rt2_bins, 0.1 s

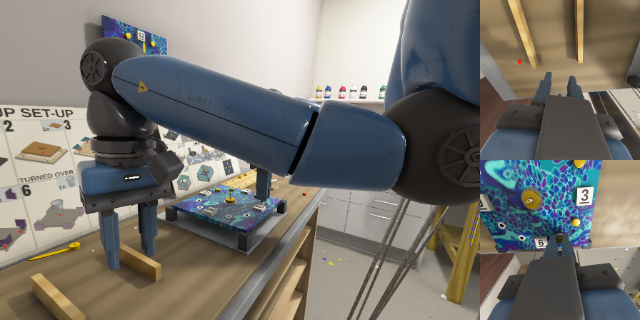R 363 -42 933, 0 0 -100, 13 -99 0, 12. L 398 304 948, 0 0 -100, -32 -95 0, 34. Base. Camera 141 466 1136, 49 -85 -21, -86 -51 5

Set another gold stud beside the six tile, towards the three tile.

0 128 128 126 128 128 128 255 128 128 128 128 128 128 164 128 128 128
